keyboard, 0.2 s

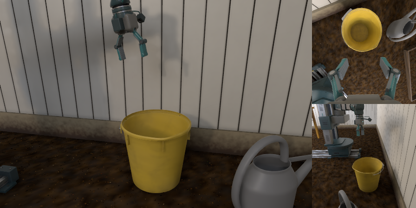R -79 90 767, 20 98 -1, 84 -18 -51, 83. Camera 615, 0 32 95, 100 0 0

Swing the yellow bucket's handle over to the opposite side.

> d7 f25 w41 e6 l4 x12
